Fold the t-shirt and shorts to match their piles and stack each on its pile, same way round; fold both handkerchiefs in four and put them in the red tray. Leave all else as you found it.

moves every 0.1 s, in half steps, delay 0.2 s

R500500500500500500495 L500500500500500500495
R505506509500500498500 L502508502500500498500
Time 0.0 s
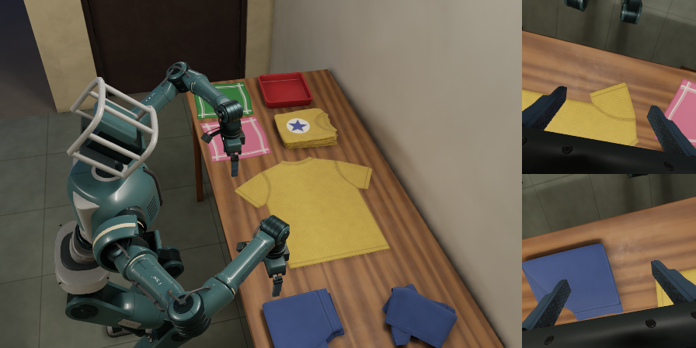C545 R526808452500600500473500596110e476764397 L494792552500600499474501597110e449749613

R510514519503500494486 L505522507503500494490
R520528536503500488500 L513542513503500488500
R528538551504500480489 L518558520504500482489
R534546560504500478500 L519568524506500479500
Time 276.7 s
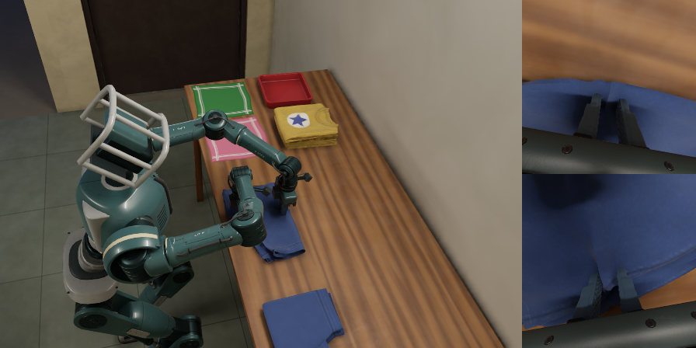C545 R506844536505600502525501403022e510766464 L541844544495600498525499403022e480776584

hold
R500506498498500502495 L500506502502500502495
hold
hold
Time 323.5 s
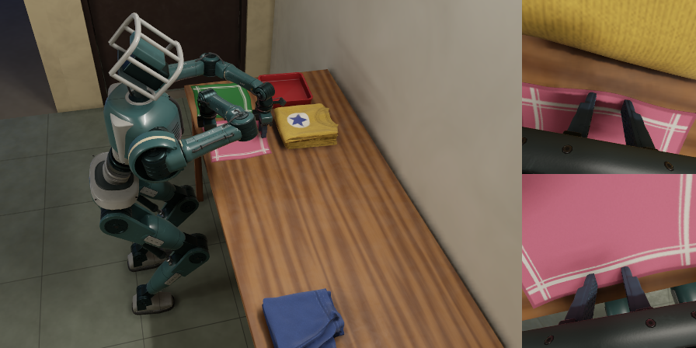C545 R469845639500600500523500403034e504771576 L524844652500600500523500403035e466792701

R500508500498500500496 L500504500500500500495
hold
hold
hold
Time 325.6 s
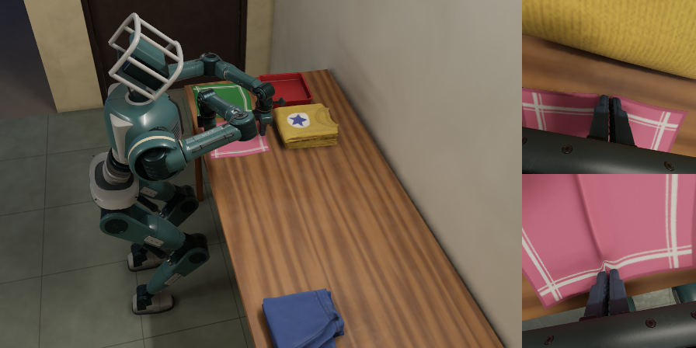C545 R469845639500600501523501403004e504771577 L524844652500600500523500403002e466793701

hold
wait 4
R500494498 L500492500
R500480498 L500478500
R500458502 L500458500
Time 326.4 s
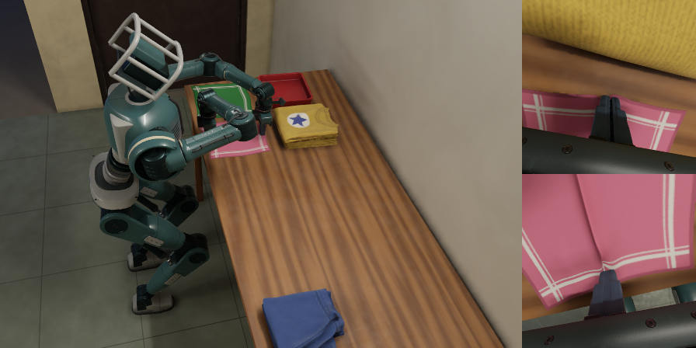C545 R469845639500600500523500403000e504771576 L524844652500600500523500403001e466793701

R500444502 L500446502
R500440502 L500440502
R500440502 L500442502
R500442504504500502500 L500442502504500502500
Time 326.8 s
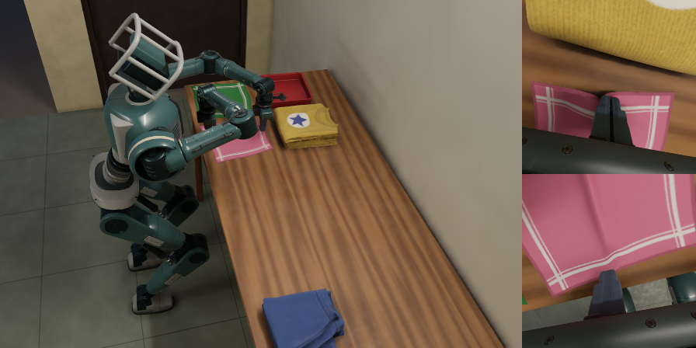C545 R469837639500600500523500403000e504767576 L524837652500600500523500403001e466789701

R499442506506500503500 L499442506508500503500
R497444508510500503500 L497442508510500503500e503452494
R495444511512500503500 L495444511512500503500e501442494
R496448514512500503500 L496448514512500503500e499436492
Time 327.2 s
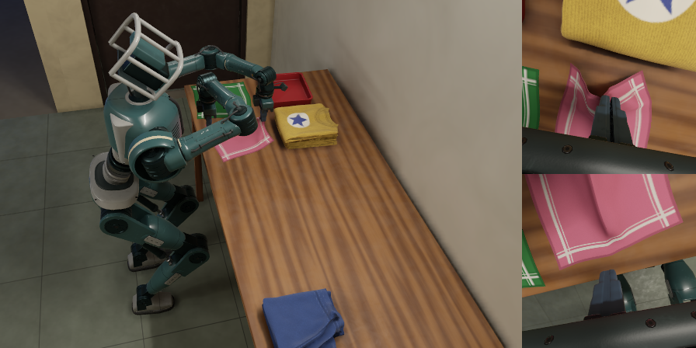C545 R469824640499600502523502403000e503761573 L524825653499600503523503403001e468783700

R496454514512500503500 L496454514512500503500e497444492
R497464512508500503500 L497462512508500503500e497458494
R497476508506500501500 L497474508506500503500e496472496
R500490504 L499488506e498486498
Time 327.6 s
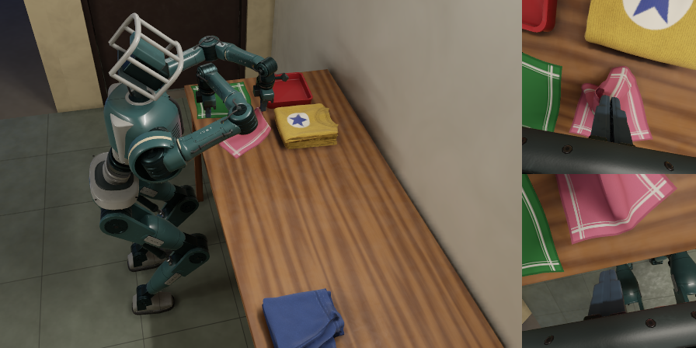C545 R468813643497599511523511403000e503757571 L523813656497599511523511403001e468770699

Le498496500
hold
R500500500
hold
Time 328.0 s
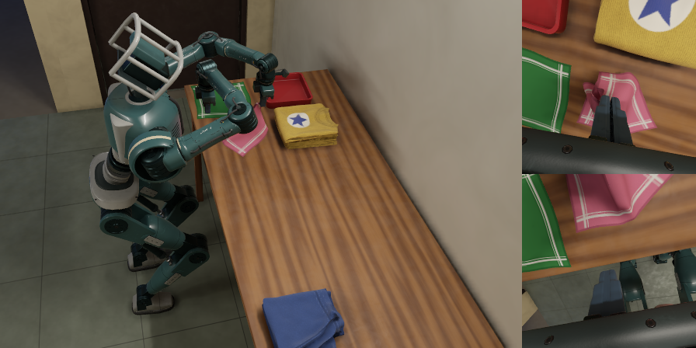C545 R468810644497599514523514404000e503756570 L523810657496599513523514404001e467766698

hold
hold
hold
hold
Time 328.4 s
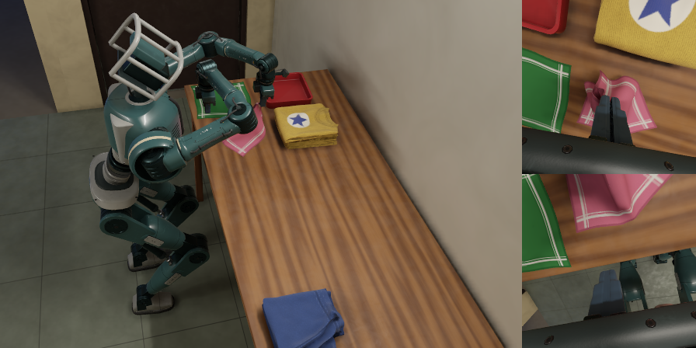C545 R468810644497599514523514404000e503756570 L523810657496599513523514404001e467766698

hold
R500500500
hold
hold
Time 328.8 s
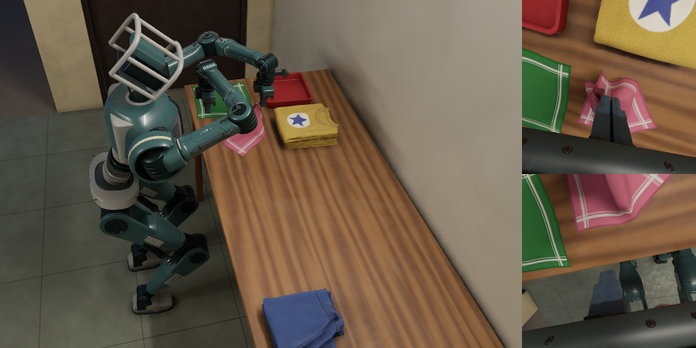C545 R468810644497599513523514404000e503756570 L523810657496599513523514404001e467766698

hold
hold
R513514495498496500512
R525530491494492497531
R536544488490488497500
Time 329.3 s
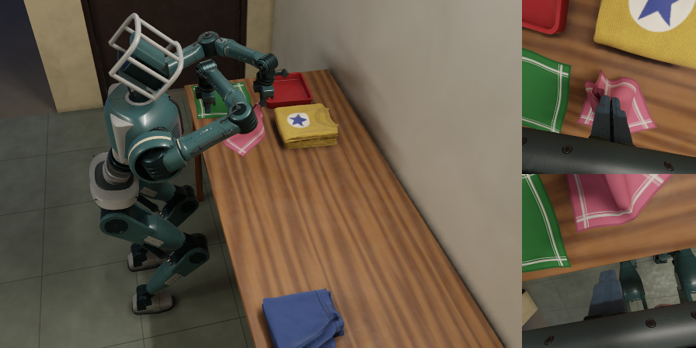C545 R468810644497599513523514404000e503756570 L523810657496599513523514404001e467766698

R540550488490486497536
R542554489490484497500
R541556491490484497521
R541558494490486497500
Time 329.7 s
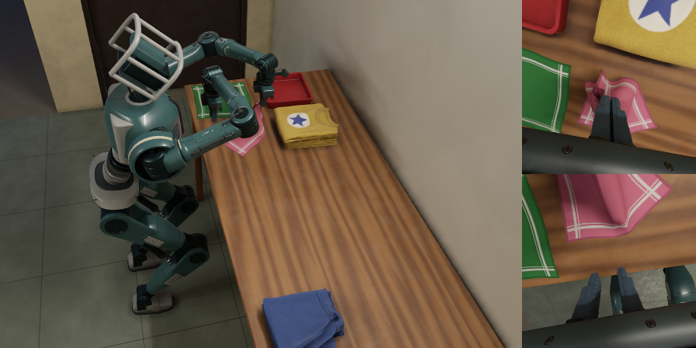C545 R474818641498600508531508405028e505761569 L523810657496599513523514404001e467766698

R537558496494490497504
R528546497496492498500
R520532498498494498500
R510516499
